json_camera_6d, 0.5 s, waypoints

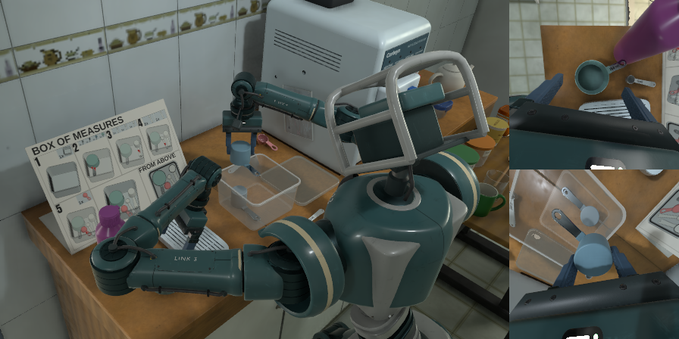R -42 -59 1405, -6 81 59, -100 0 -10, 59. L -200 181 1138, -42 84 35, -50 -54 68, 108. Base. Camera 956, 6 -80 -59
{"right": {"position": [-0.042, -0.059, 1.405], "rotation": [0.077, 0.588, -0.805, -0.995, -0.003, -0.097], "gripper": 0.059}, "left": {"position": [-0.200, 0.181, 1.138], "rotation": [-0.753, -0.109, -0.649, -0.505, -0.537, 0.676], "gripper": 0.108}, "base": [0.000, 0.000, 0.000]}

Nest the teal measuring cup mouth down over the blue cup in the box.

{"right": {"position": [-0.040, -0.021, 1.378], "rotation": [0.076, 0.594, -0.801, -0.995, -0.011, -0.103], "gripper": 0.051}, "left": {"position": [-0.204, 0.219, 1.165], "rotation": [-0.748, -0.106, -0.655, -0.512, -0.534, 0.672], "gripper": 0.108}, "base": [0.000, 0.000, 0.000]}
